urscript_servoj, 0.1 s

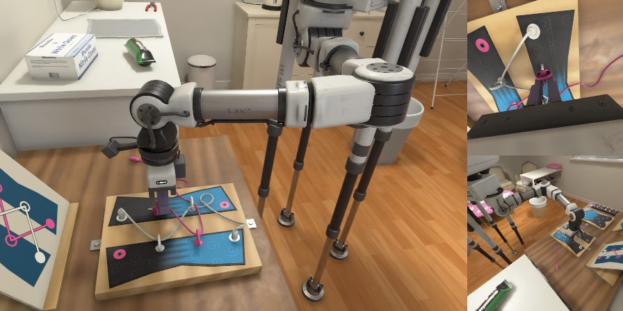R joints -49 95 95 103 87 84 -18, 745 -22 42, 1 0 -100, -59 -81 0, 11. Torso joints 593. Base. Camera 1027 369 505, -64 -50 -58, -65 76 6
servoj([-0.8480, 1.6579, 1.6610, 1.7949, 1.5102, 1.4606, -0.3136])
rq_move(230)
set_torso([0.593])
set_base([0.000, 0.000, 0.0000])

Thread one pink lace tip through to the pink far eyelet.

rq_move(161)
set_base([0.000, 0.000, -0.0001])
